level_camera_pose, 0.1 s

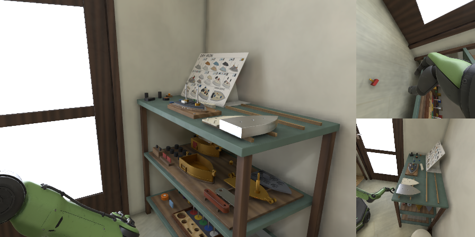R -225 822 932, 46 86 23, -41 -2 91, 23, tips 15 20 125, 15 73 125, 7 44 74, -10 40 66. Base. Camera 1050, 0 26 97, 100 1 0
R444705483546586523459498591023t500500500i500500500m500500500r500500500 B500500500

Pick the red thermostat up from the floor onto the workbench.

R444711483547585523459497591023m500500499
